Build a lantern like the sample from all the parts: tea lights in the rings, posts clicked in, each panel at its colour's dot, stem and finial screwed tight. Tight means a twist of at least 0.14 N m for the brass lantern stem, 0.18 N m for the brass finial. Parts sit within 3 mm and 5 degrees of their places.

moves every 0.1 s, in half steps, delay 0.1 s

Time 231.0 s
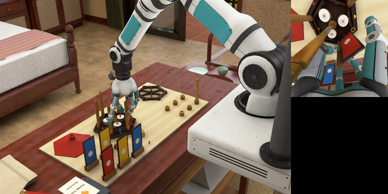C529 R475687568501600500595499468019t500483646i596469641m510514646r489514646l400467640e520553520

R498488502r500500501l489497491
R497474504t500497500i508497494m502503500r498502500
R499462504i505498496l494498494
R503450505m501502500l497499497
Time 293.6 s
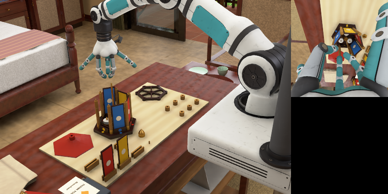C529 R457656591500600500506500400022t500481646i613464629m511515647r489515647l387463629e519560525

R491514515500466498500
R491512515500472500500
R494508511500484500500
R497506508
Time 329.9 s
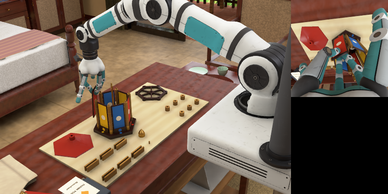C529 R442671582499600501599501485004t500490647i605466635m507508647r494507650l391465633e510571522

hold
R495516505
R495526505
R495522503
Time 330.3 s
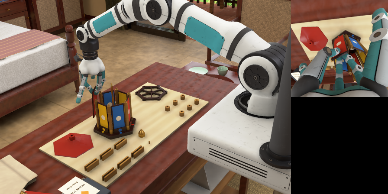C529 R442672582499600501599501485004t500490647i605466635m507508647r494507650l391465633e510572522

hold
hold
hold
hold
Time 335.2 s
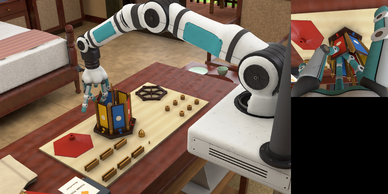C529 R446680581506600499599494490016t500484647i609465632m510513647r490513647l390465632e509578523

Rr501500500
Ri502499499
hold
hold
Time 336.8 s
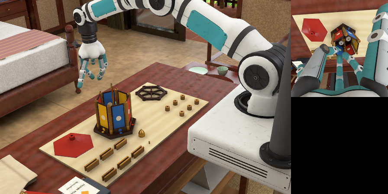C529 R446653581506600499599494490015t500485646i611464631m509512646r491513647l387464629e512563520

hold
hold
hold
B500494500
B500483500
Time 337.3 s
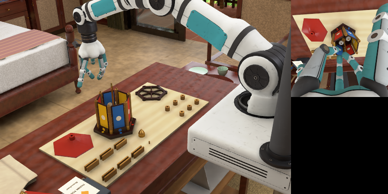C529 R446653581506600499599494490015t500485646i611464631m509512646r491513647l387464629e513564521

B499470500
B499459500
B499451500
B499444500
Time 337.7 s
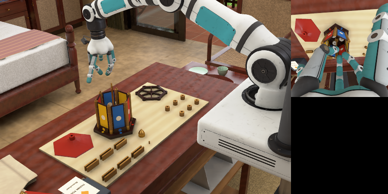C529 R457653594506600499599494490015t500485646i611464631m509512646r491513647l387464629e523564534

B499439500
B499436500
B499436500
B499439500
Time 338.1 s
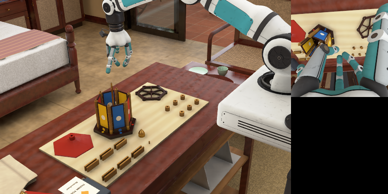C529 R475653616506600499599494490015t500485646i611464631m509512646r491513647l387464629e541564555

B499444500
B499450500
B499459500
B499470499
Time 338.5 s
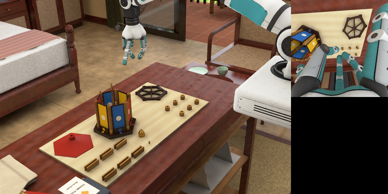C529 R488653631506600499599494490015t500485646i611464631m509512646r491513647l387464629e552564569

B499482499
hold
hold
hold
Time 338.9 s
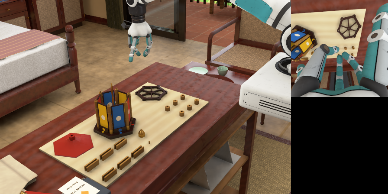C529 R493653636506600499599494490015t500485646i611464631m509512646r491513647l387464629e558564576

hold
hold
hold
hold
R495510503
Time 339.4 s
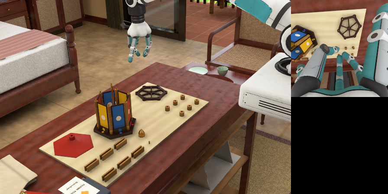C529 R492653636506600499599494490015t500485646i611464631m509512646r491513647l387464629e558564575

R495524503e514478488
R495538505e514496488
R497548506e514504488
R497546506e514502488
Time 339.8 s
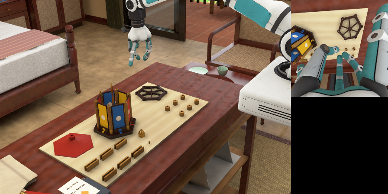C529 R492659636506600499599494490015t500485646i611464631m509512646r491513647l387464629e558568575

R495540505e514500488
R495526505e515490486
hold
hold
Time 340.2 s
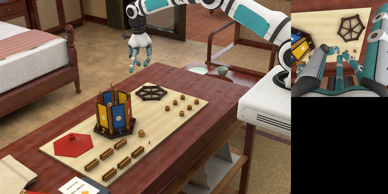C529 R493666636506600499599494490015t500485646i611464631m509512646r491513647l387464629e558576575

hold
hold
hold
R498504510500496500500t500496500m502503500r498502499
R501506514500490500500t500493500m504506500r496505499
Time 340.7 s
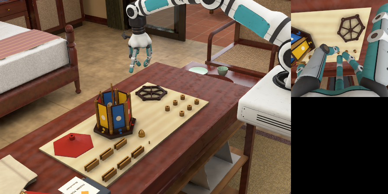C529 R493666636506600499599494490015t500485646i611464631m509512646r491513647l387464629e558576575

R504510521500484502500t500490500m506508500r494507500
R509516526497478504500t500489500m507509500r493509500
R513526531497470504500t500489500m507510500r493510500
R514540535500468502500t500489500m507510500r493510500
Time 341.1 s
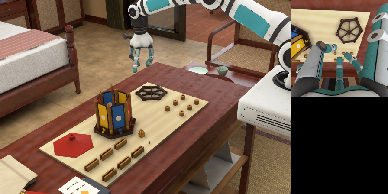C529 R495668640504600499600496504036t500473646i611464631m515521646r485521646l387464629e560577578

R515556537500466502500t500489501m507510501r493510501
R515568537499466504500t500489501m507510501r493510501
R516582535501468504500t500489500m507510500r493510500
R514588535501470504500t500489500m507510500r493510500
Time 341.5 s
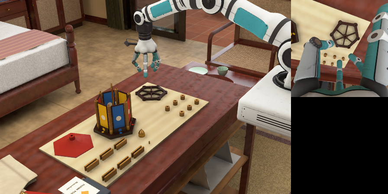C529 R499680647502600499595498530064t500459647i611464631m523532647r477532647l387464629e561585583

R511584530502474502500t500489500m507510500r493510500
R507572526502478502500t500489500m507510500r493510500
R505554519500486502500t500488500m507510500r493510500
R502536513500492502500t500488500m507510500r493510500
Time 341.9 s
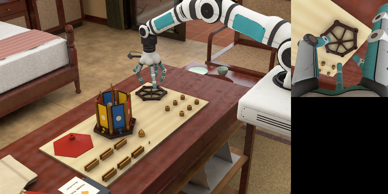C529 R502696652500600500588500547092t500446647i611464631m531544647r469544647l387464629e561595586

R496518509t500488500m507510500r493510500
R495508505t500489500m507510500r493509500
Rt500489500m507509500r493509500
R495504505t500489500m507509500r493509500
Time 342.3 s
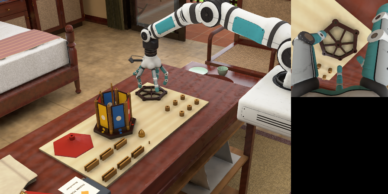C529 R503699653500600500587500549121t500431647i611464631m540555647r460555647l387464629e561595587

Rt500489500m507509500r493510500
Rt500489499m507510499r493510499
Rt500490500m507509500r493509500
Rt500492500m506508500r494507500
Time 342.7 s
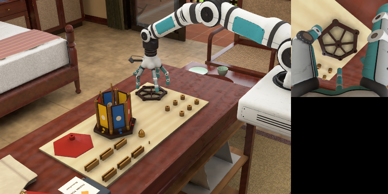C529 R503699653500600500587500549146t500419647i611464631m547565647r453565647l387464629e561596587

Rt500495500r497504500
Rm501501500
R495506505
R497518506
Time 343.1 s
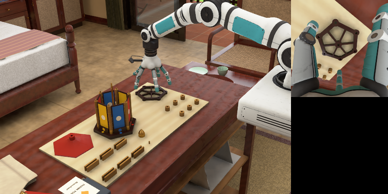C529 R503699653500600500587500549158t500410647i611464631m553573647r447572647l387464629e561596587

R497532504
R497546504
R495552505
R495548505
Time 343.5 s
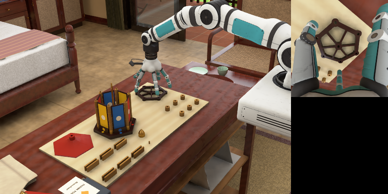C529 R503706652500600500587500549158t500410647i611464631m553573647r447572647l387464629e561601587

R495536507
hold
R497510506
hold
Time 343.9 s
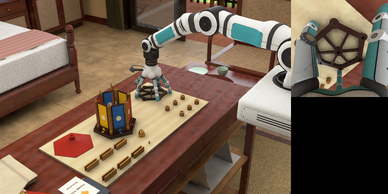C529 R503712653500600500587500549158t500410647i611464631m553573647r447572647l387464629e561604588

Rt500502500m499499500r501499500
Rt500505500m497496500r503496500
hold
Rt500504500m498497500r502497500
Rt500503500m498497500r502497500
Rt500503500m498497500r502497500
Rt500503500m498497500r502497500
Rt500503500m500501500r502497500
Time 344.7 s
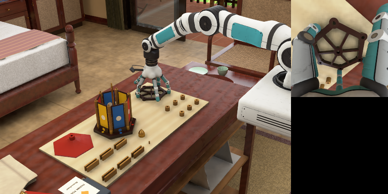C529 R503712653500600500587500549148t500417647i611464631m548566647r452566647l387464629e561604588

Rt500504501i501500499m497497501r503497501l501500501
Rt500516503i499500501m491487503r509488503l505501504
Rt500527503i496501504m484478503r515480503l506502505
Rt500529502i494502505m483477503r517478503l506502505
Rt500530501i493503506m482477502r517477502l506502505
Ri494502505r518478502l506502505
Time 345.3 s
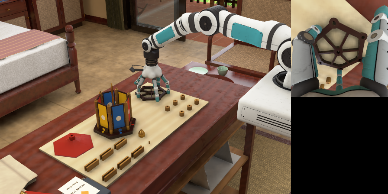C529 R503712653499600500587500549144t500420648i606465635m548565647r453564647l393465634e561604588

Ri494502504m481477502l506502504
Ri496501503l506502504
Rl506502504
R495502505i497501502l507502504
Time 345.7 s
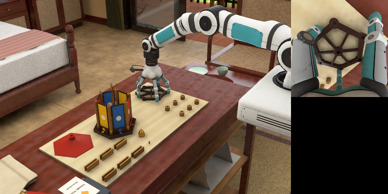C529 R503712653499600500587500549143t500421648i600468640m548565647r453564647l400467639e561604588

R495490505i499500501r519478502l507502504
R493474505l506502503
R492452501i499500500l506502503
R489434494500498498500i499500500
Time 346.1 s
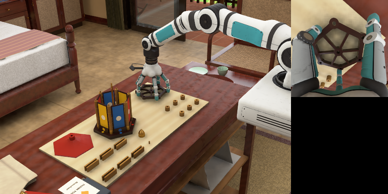C529 R503707652500600500587500549144t500421648i599468641m548565647r453564647l408470644e561599587

R483418481500496498500
R477412471498494500500i497501502m480477502
R472414462498494500500i495502503
R468422453498492500500
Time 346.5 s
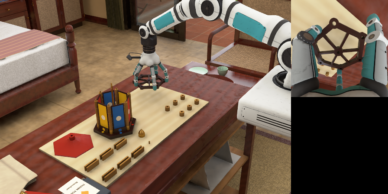C529 R500691648500600501586500551143t500421647i597468641m548565647r453564647l411471645e561587583

R462426444498490500500
R458432439500490500500
R457438435500490500500
R456444431498488498500i499500500m480478502r520479502
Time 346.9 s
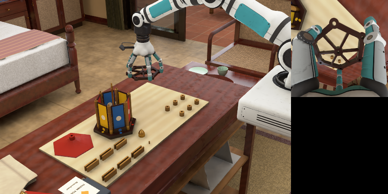C529 R492672633499600501582500558143t500421647i593470644m548565647r453564647l411471645e560571573

R452450428498488500500
R451454426498488500500i499501500
R451458424498488500500i498501501
R449462422500488500500
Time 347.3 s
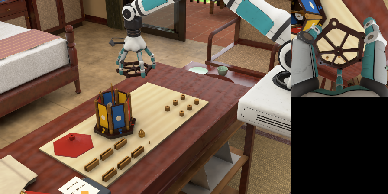C529 R483660616500600500576500565144t500421647i591470644m548565647r453565647l411471645e557564563

R448468419500488500500
R446474417498486500500
R446482417498486500500
R448488419498488500500
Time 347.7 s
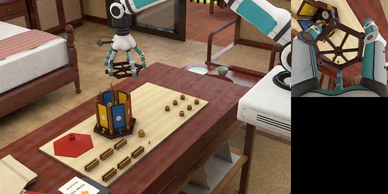C529 R472653597500600500569500572144t500421647i590471645m548565647r453565647l411471645e554562554

R452498428500488500500
R460512440500490500500i499500500m479478502r521479502
R472520462498494502500
R483520483
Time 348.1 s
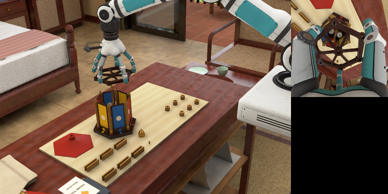C529 R464653583500600501563499577144t500421647i590471645m548565647r453565647l411471645e550563549

R492514497
R496508501500500500500
hold
hold
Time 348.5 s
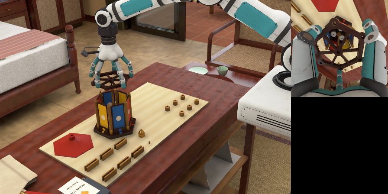C529 R462656580499600500563500578144t500421647i589471645m548565647r453565647l411471645e549564548

hold
Rm478478502r521479502
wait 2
R497508504
R500514502
R500520502
R497522504
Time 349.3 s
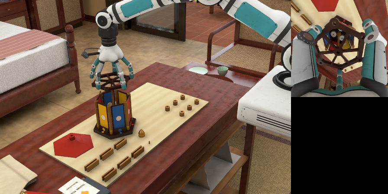C529 R462658580499600500563500578144t500421647i589471645m548565647r453565647l411471645e549564548

R495524503
R495522503
R497514504
Rt500528501m477479502r522480502
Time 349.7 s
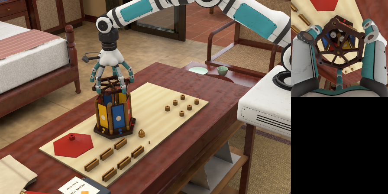C529 R462662580499600500563500578144t500421647i589471645m548565647r453565647l411471645e548566549

hold
hold
R497514504
R497528504
R495540503
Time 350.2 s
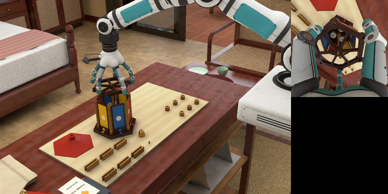C529 R462665580499600500563500578144t500421647i589471645m547565647r453565647l411471645e548567549

R497542504
R497534504
R497526504
R497520504
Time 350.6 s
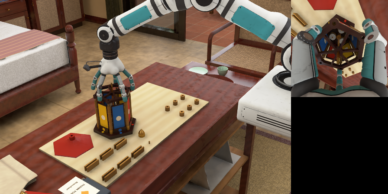C529 R462672580499600500563500578144t500421647i589471645m547565647r453565647l411471645e546570550

R495514503
R495510503
hold
R497502504
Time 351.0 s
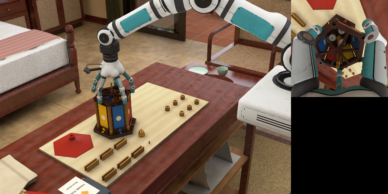C529 R462674580499600500563500578144t500421647i589471645m547565647r453565647l411471645e546571550

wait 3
R497504504
R497508504m476479502r523480502
hold
Rt500521501m483483502r516484502
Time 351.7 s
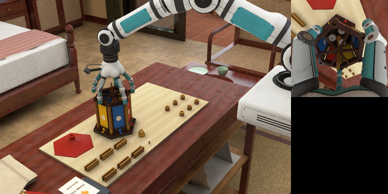C529 R462674580499600500563500578144t500421647i589471645m547565647r453565647l411471645e546571550

Rt500507501m494495501r506495501
Rt500499500m501500500r500501500
hold
Rm500501501r500501501
Rt500500501r500501501
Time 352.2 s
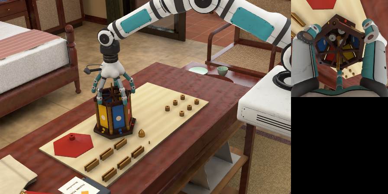C529 R462674580499600500563500578148t500418647i589471645m549567647r452567647l411471645e546571550

Rt500499501m500502501r499501501
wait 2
Rm499499500
hold
R495502503t500499499i507498497m500499499r500500499l493498497
R495490503t500497499i524492484m501501499r499502499l476492484
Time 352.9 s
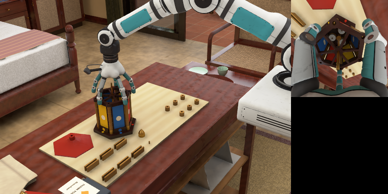C529 R462674580499600500563500578150t500417648i590471645m549568647r451568648l410471645e546571550

R495472503t500503501i521493486m498497501r502497501l479493486
R497452504t500515503i510497493m492489503r508489503l490497493
R497438504t500527503i496501503m486480504r514480504l501501501
R497432504t500496498i504499496m501501499r498502498l496499496
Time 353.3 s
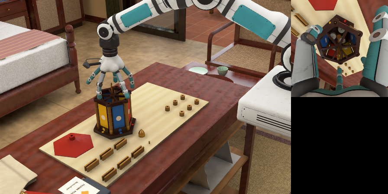C529 R462666580499600500562501578136t500425650i608465633m545562649r455562649l391465633e547568549

R495434505498500500500t500490496m503505497r496506496
R495448505t500489496m504505496r495506496
R497468504t500503498m498497498r502497498
R497486504t500509499m495493499r505493499
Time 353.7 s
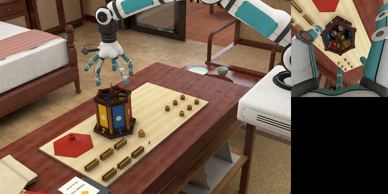C529 R462653580499600499562501578137t500422647i612464629m544561647r455562647l388464629e550563548

Rt500511500m494492500r506492500
Rt500511500m493491500r506491500
Rm493491500r507491500
Rt500505500m493491500r507491500
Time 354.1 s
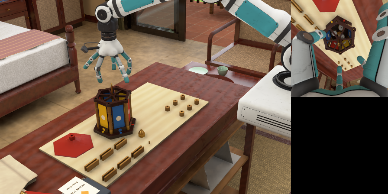C529 R462651580499600499562501578113t500435646i613464629m537551647r462552646l387464629e551562548

Rt500505500m493491500r507491500
Rt500506500m493490500r507490500 B500504500
Rt500508500m493490500r507490500 B500513500
Rt500508500m493490500r507490500 B500524500
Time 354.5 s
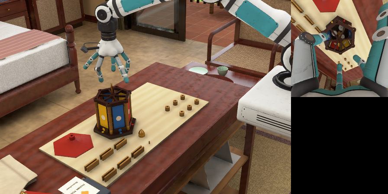C529 R462651579499600499563501578090t500442646i613464629m529540647r470542646l387464629e550562548

Rt500509500m493490500r507491500 B500534500
Rt500510500m493490500r507490500 B500543500
Rt500511500m493490500r507490500 B500551499
Rt500512500m494491500r507490500 B501556499
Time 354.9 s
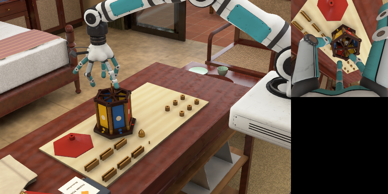C529 R452651567499600499562501578064t500453646i613464629m521529647r478530647l387464629e541562537

Rt500511500m497496500r503496500 B501558500
Rt500511500m498497500r503496500 B500558500
Rt500511500 B500556500
Rt500508496i499500502m494491496r506491496l503501503 B500551500
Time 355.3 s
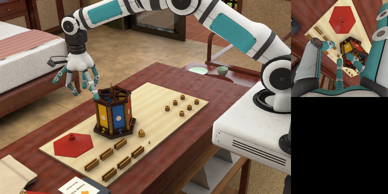C529 R435652547499600499563501578044t500467647i613464629m517523647r483523647l387464629e526562517

Rt500499500i500500501m499499500r500499500l501500501 B500545500
R497502506t500501501r500501501l500499500 B500537499
Rt500504500i498500501m499499500r501499500l501500500 B501527500
Rt500499501i499500500m501502501r499501501l499500500 B501516500
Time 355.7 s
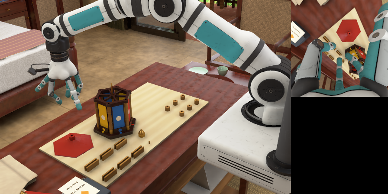C529 R424651533499600499563501578037t500471646i612464630m515520646r485521646l388463629e513562502

Rt500500501r499501500
Rt500499501i502499498
Ri502499498
hold
